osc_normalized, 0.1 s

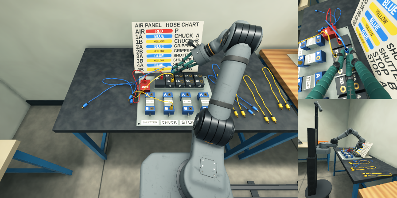R 631 17 96, 6 71 -70, 89 28 36, 16. Base. Head 0 55. Camera 12 169 688, 57 0 -82, 0 -100 0

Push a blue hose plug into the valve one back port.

[0.001, 0.000, -0.016, 0.000, 0.000, 0.000, 1.00, 0.000, 0.000, 0.000, 0.000, 0.000]
